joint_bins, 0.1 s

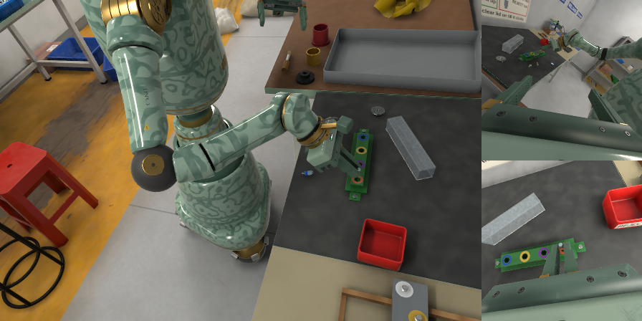R joints 12 55 -24 116 42 -76 75, 490 -376 54, 64 -14 -76, -21 -98 0, 10. L joints 53 62 -75 132 121 -24 147, 334 48 199, 7 -96 -28, -94 -15 31, 110. Torso joints 346. Base. Camera 398 -884 682, -20 64 -74, 98 10 -18

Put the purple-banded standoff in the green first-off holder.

129 128 128 126 130 129 127 16 128 128 128 128 128 128 128 255 128 128 128 128
